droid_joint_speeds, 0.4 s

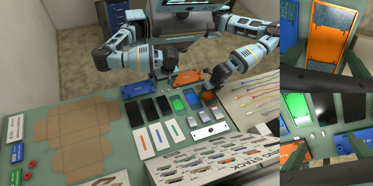R joints 132 38 -85 119 -76 96 -107, 418 -137 137, 0 0 -100, 15 -99 0, 88. L joints 143 33 -120 116 -79 67 84, 447 146 21, 0 0 -100, -15 99 0, 88. Torso joints 365. Base. Camera 901 -342 867, -52 7 -85, 14 99 0

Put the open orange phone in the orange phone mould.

[0.00, 0.00, 0.00, 0.00, 0.00, 0.00, 0.00, 0.20, -0.03, -0.01, -0.01, -0.01, -0.03, -0.02, 0.01, 0.20, 0.000, 0.000, 0.000, 0.000]
